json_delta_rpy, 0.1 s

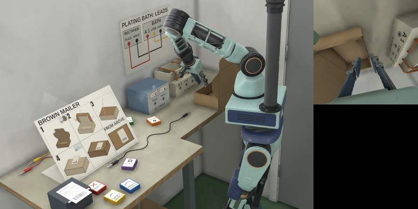R 343 -312 114, -17 -55 -82, 95 -31 2, 35. Base. Camera -263 1684 993, 37 -82 -43, -93 -37 -8

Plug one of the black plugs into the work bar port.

{"arm": {"position": {"x": 3.8, "y": 21.9, "z": -2.1}, "rotation": {"roll": 0.7, "pitch": -0.3, "yaw": 0.2}}}
